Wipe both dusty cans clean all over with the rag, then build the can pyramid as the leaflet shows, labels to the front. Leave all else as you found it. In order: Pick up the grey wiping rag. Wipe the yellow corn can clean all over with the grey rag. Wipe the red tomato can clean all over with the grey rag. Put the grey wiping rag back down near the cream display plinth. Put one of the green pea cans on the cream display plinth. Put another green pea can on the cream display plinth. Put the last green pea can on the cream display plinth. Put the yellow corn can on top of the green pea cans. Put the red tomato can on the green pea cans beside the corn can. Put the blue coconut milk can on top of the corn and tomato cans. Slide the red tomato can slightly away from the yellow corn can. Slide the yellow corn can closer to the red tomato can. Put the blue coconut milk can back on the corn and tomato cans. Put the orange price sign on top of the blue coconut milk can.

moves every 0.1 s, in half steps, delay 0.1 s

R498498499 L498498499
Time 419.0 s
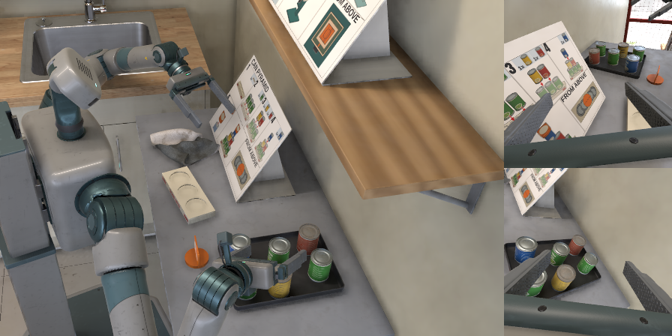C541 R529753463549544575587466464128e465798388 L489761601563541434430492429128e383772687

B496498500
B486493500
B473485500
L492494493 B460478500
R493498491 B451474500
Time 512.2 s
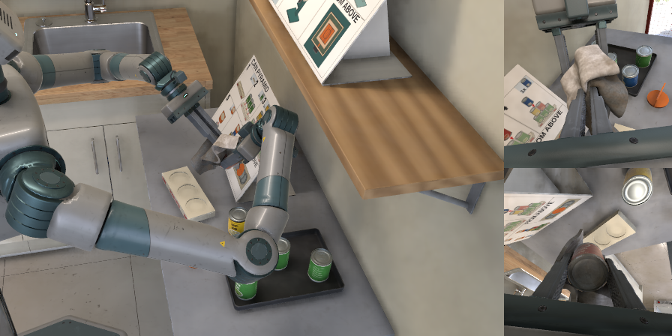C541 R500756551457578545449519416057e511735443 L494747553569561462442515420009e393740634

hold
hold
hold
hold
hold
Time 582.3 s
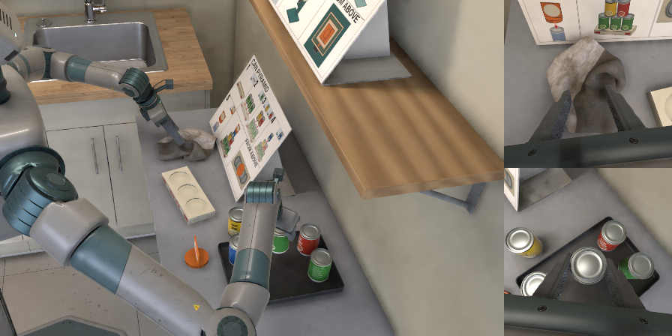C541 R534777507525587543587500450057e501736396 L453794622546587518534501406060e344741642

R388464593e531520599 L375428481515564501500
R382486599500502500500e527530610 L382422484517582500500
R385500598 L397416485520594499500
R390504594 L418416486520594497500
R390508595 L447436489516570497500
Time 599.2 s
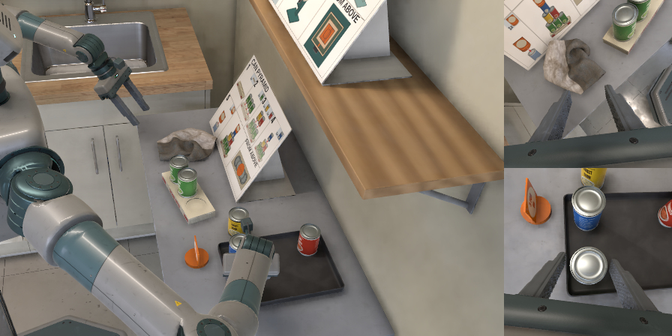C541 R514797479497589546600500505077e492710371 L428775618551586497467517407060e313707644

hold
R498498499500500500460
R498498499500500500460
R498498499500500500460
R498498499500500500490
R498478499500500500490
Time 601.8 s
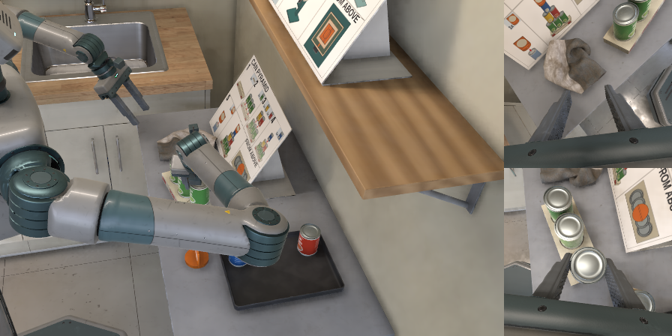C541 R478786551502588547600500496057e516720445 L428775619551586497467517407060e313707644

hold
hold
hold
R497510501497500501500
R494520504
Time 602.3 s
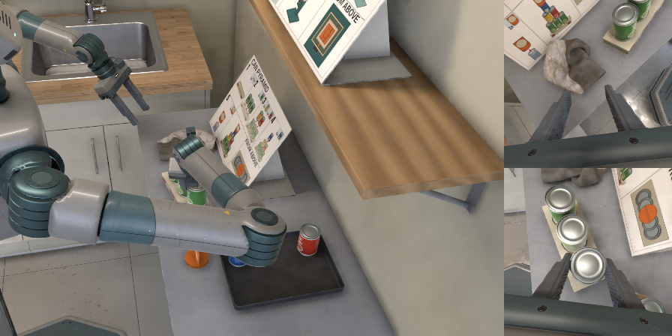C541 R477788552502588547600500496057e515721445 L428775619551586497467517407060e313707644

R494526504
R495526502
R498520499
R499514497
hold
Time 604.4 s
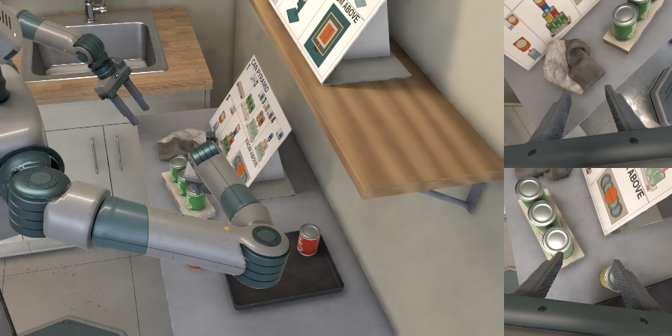C541 R496781534510587548598500480086e515715422 L428775618551586497467517407060e313707644

R577496424503520497500
R545496455
hold
R507498494500502500500
hold
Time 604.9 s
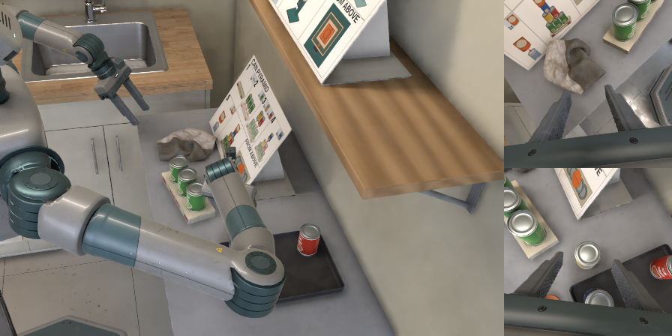C541 R506781525515586548596500471086e513713410 L428775619551586497467517407060e313707644

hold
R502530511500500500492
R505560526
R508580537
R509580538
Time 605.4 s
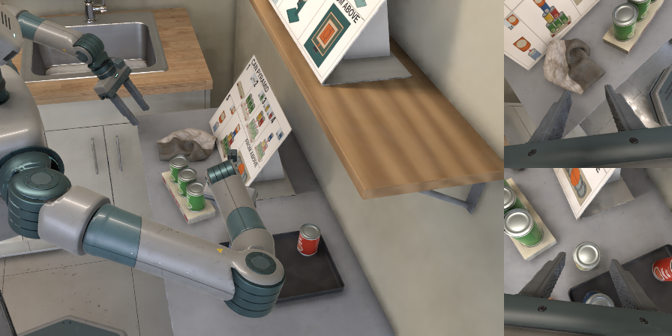C541 R507788528514587548596500471078e513718413 L428775619551586497467517407060e313707644

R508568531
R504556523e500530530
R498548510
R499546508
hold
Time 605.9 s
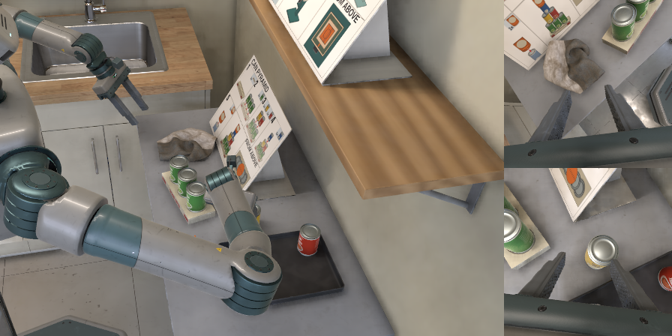C541 R509793532519585549595496470078e513722417 L428775618552585497467517407060e313707644

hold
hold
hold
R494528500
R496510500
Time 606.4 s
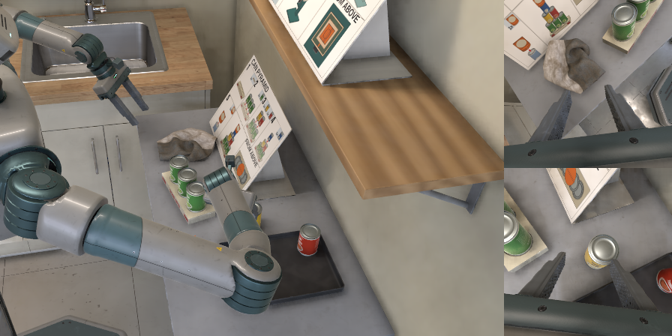C541 R509793533521585549595494470078e513722418 L428775618552586497467517407060e313708644

R497476501
R504446500497496514508
R523446496498498516500
R540462485500502517500
R536486484
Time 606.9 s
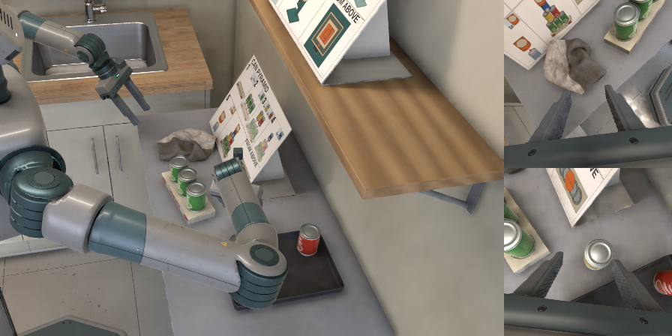C541 R512787533513587547596501471086e514717417 L429775619551586497467517407060e313707644

R523498489501502509500
hold
hold
R501500498
hold
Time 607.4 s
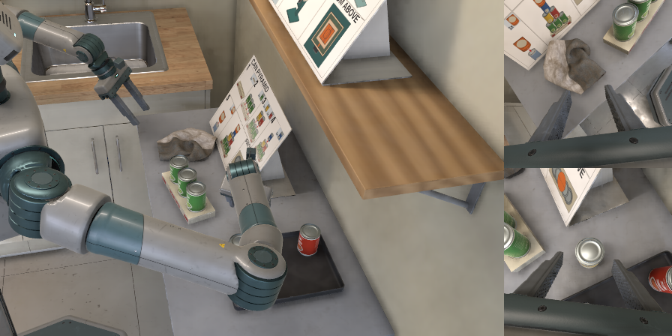C541 R515787532510587548595505470086e514716416 L428775619551586497467517407060e313707644

hold
hold
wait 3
R504504508500516494492
R508512518502530490500e504518536
R512532530502532488500
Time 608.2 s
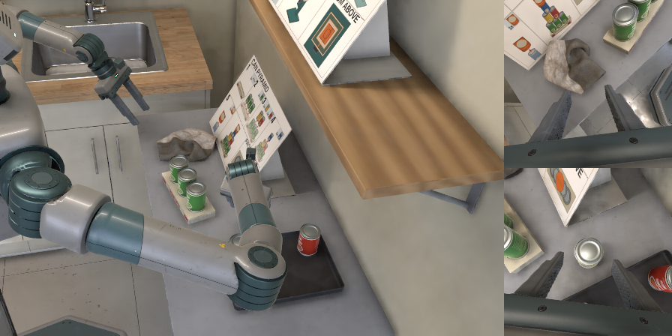C541 R516788533515587547593503464078e514717417 L428775619551586497467517407060e313707644

R515550535
R511560534502512494500
R508554529
R504538517
hold
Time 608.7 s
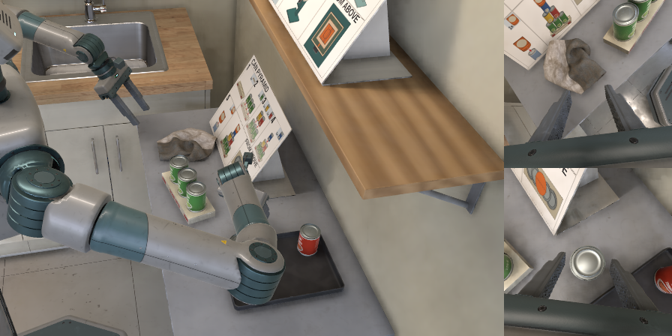C541 R518797539523586546589500455078e513725425 L428775619551586497467517407060e313707644

hold
hold
hold
R501498498500500500460
R501498498500500500460
R499498497500500500460
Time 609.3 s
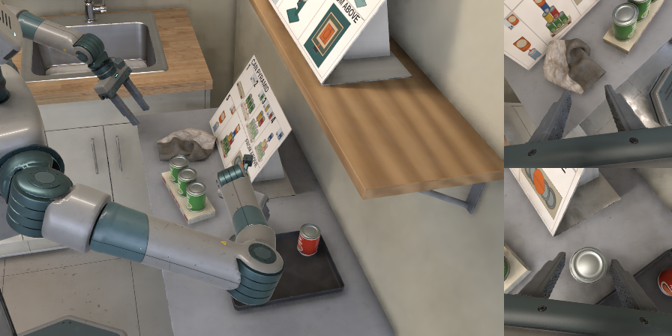C541 R518798540523586546589500455059e513726425 L428775619551586497467517407060e313707644

R499498497500500500490
R499492497500500500490
R498464499500500500490
R496428500501502498500e511458504
R486392514501508498500
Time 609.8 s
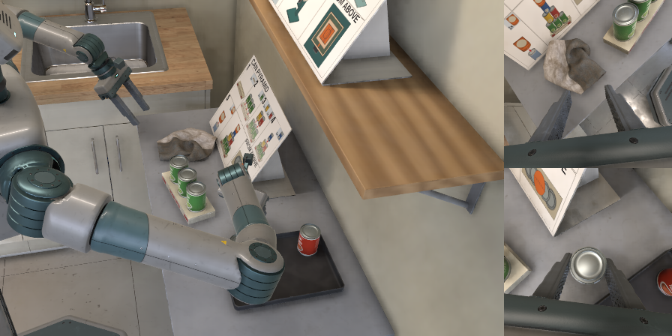C541 R518795540523586546589500455057e514724426 L428775619551586497467517407060e313707644

R470376529500516500500
R446382553500524500500
R424398572500532500500e513462626
R407416583500538500500e504474655
R395426587501540498500e493478674
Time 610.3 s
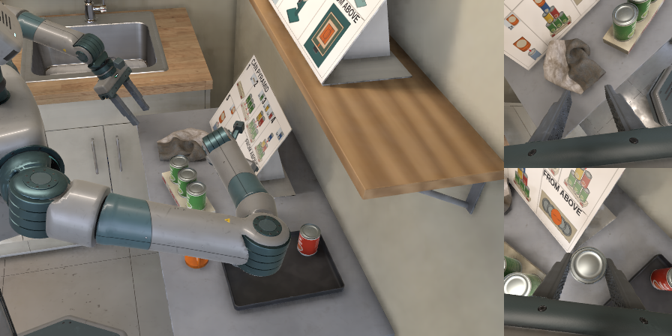C541 R509774550530586541581500441057e517715442 L428775619551586497467517407060e313707644

R386436583500538500500e480482680
R379442579501536498500e469482681
R375452573500534500500e458486676
R370460569500532500500e442486677
R367472566500530500500e437458669
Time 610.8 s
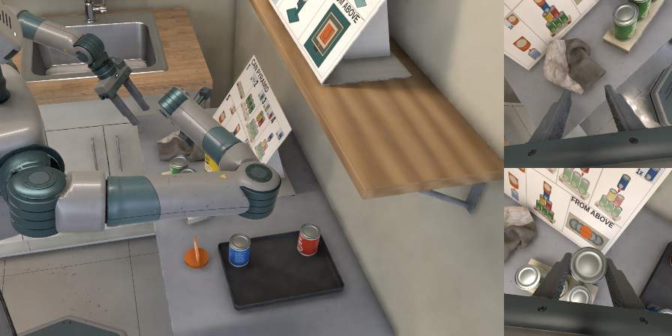C541 R486764566539586532564500423057e511711476 L428775619551586497467517407060e313707644

R369488558503526499500e431438656
R397522541503520499500e441452619
R431548524
R467550509500506500500
R487532501
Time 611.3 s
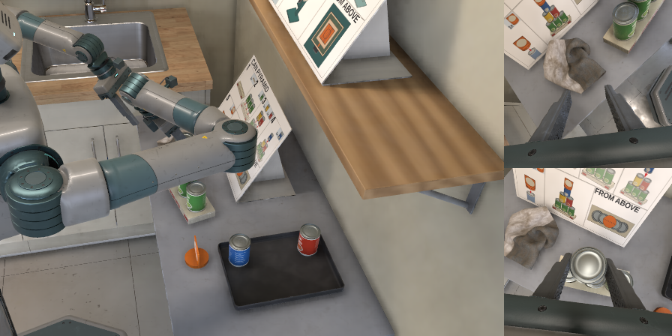C541 R467768574544586528554500416057e501706498 L428775619552586497467517407060e313708644

hold
hold
hold
hold
R497508497
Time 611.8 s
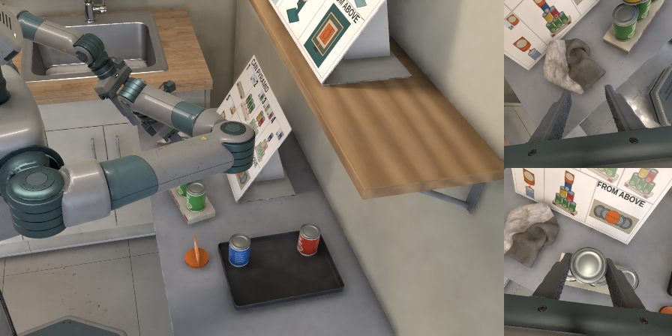C541 R467770574544586527553500416057e500707499 L428775619552586497467517407060e313707644

R497516497
R498524495
R499524497
R500520496
R499514497
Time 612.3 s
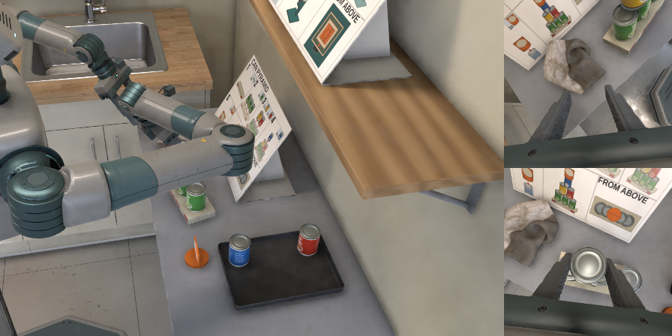C541 R467774574544586527553500416057e500709499 L428775619551586497467517407060e313707644

R499506497502500501500
R499502497502500501514
R499500497502500501512
hold
hold
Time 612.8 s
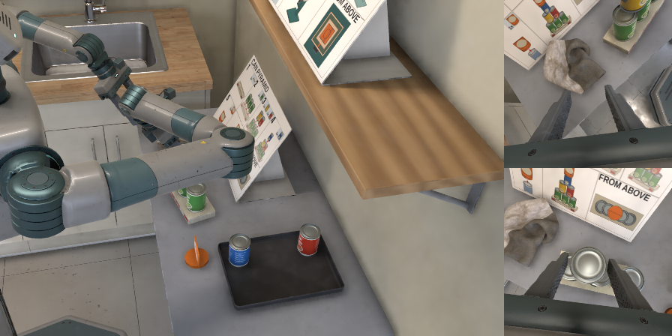C541 R467775574543586528554500416069e500710499 L428775619551586497467517407060e313707644

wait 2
R499484497
R500464496
R502430490500498500500
R510408480500496500517
R538414455497492501500
